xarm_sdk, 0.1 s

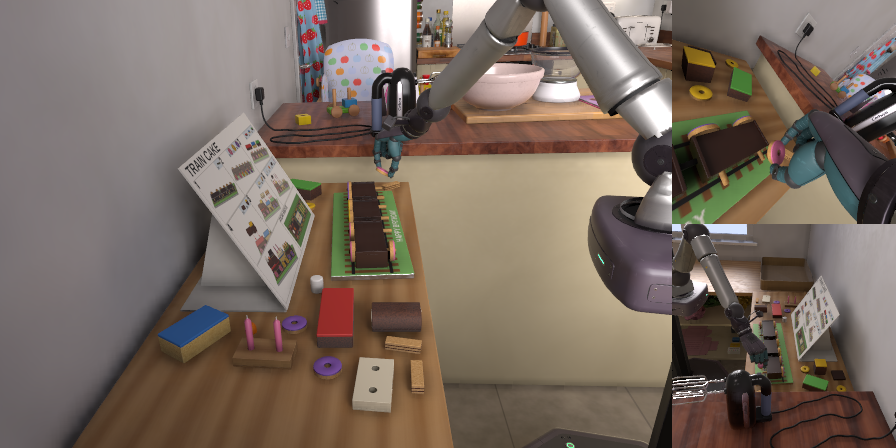R 580 -391 90, 16 -12 -98, 74 -64 20, 20, tips 15 21 124, 15 69 125, 7 43 69, -9 41 62, -21 40 56. Base. Camera 355 858 494, 26 -88 -40, -96 -26 -4
arm.set_servo_cartesian([579.8, -391.0, 89.9, 168.7, -1.0, 49.3])
arm.set_gripper_position(181)
arm.move_thumb(15.1, 20.7, 124.3)
arm.move_index(15.1, 69.0, 125.1)
arm.move_middle(6.6, 43.4, 69.0)
arm.move_ring(-9.5, 41.1, 61.7)
arm.move_little(-21.5, 40.1, 55.9)
base.move(0.0, 0.0, 0.0)

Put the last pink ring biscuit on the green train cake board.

arm.set_servo_cartesian([556.9, -346.8, 88.4, 168.7, -12.0, 44.2])
arm.set_gripper_position(51)
arm.move_thumb(15.6, 25.7, 123.6)
arm.move_index(15.6, 64.0, 124.1)
arm.move_middle(6.5, 43.4, 69.6)
arm.move_ring(-9.5, 40.7, 61.9)
arm.move_little(-21.2, 39.6, 56.2)
